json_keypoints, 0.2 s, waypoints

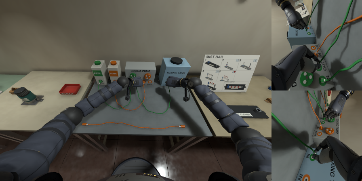R 670 -273 81, 69 -17 -71, 23 97 0, 0, tips 15 36 125, 16 55 126, 7 44 67, -10 42 59, -21 41 54. L 677 -10 71, 69 9 -72, -13 99 1, 0, tips 15 -36 125, 16 -54 126, 6 -44 67, -10 -41 60, -22 -40 54. Base. Head 0 47. Camera 129 -1 589, 68 0 -73, 0 -100 0
{"right": {"points": [587.5, -252.7, 165.8, 667.9, -282.6, 81.2, 672.5, -263.1, 81.1], "thumb": [14.9, 36.3, 124.6], "index": [16.3, 54.7, 125.8], "middle": [6.6, 44.1, 66.8], "ring": [-10.3, 42.0, 59.5], "little": [-21.4, 40.6, 54.0]}, "left": {"points": [594.6, -21.3, 157.4, 676.1, 0.0, 71.3, 678.7, -19.8, 71.2], "thumb": [14.7, -36.3, 124.8], "index": [16.2, -54.1, 126.2], "middle": [6.4, -43.7, 67.1], "ring": [-9.8, -41.3, 59.5], "little": [-21.9, -40.5, 54.3]}, "base": [0.0, 0.0, 0.000], "head": [-0.001, 0.819]}

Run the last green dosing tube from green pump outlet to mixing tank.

{"right": {"points": [587.9, -252.8, 165.5, 668.1, -282.7, 80.9, 672.8, -263.3, 80.8], "thumb": [15.1, 41.9, 123.4], "index": [17.0, 49.9, 124.4], "middle": [6.6, 44.1, 66.4], "ring": [-10.4, 42.1, 59.0], "little": [-21.0, 40.6, 54.0]}, "left": {"points": [606.2, -9.4, 148.3, 686.7, 3.4, 59.6, 687.3, -17.0, 59.6], "thumb": [15.7, -46.4, 121.9], "index": [17.7, -44.4, 122.7], "middle": [6.7, -44.6, 65.4], "ring": [-9.9, -42.4, 57.9], "little": [-21.1, -40.5, 53.8]}}
